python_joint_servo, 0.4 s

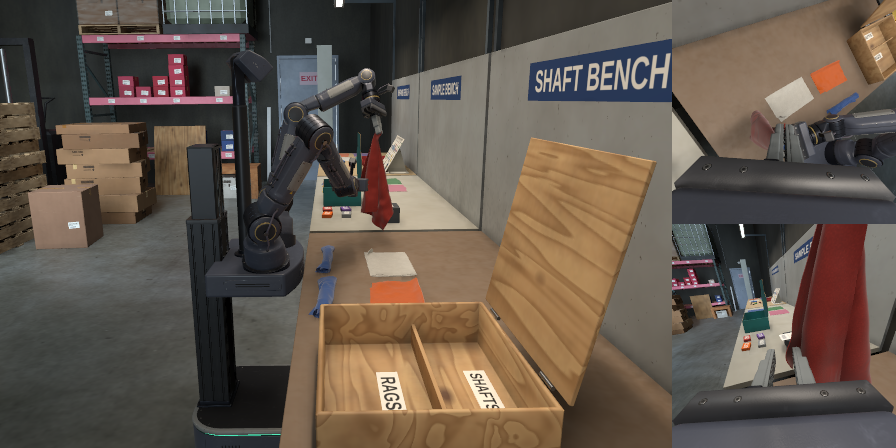R joints -17 33 23 118 125 35 -166, 387 186 1050, 24 97 -11, 97 -24 0, 24. L joints -39 19 -45 50 23 105 -31, 467 179 1251, 18 -47 -86, -58 -76 29, 2. Torso joints 437. Base. Camera 296 -1852 1374, 0 97 -23, 100 0 -1
right.servo_j([-0.290, 0.572, 0.394, 2.067, 2.183, 0.604, -2.904])
right.gripper.move(0.024)
left.servo_j([-0.685, 0.331, -0.792, 0.866, 0.404, 1.834, -0.533])
left.gripper.move(0.002)
torso.move(0.437)
base.move(0.000, 0.000, 0.000)

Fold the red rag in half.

right.servo_j([-0.302, 0.572, 0.387, 2.064, 2.190, 0.604, -2.905])
left.servo_j([-0.684, 0.332, -0.792, 0.862, 0.406, 1.837, -0.534])
left.gripper.move(0.000)
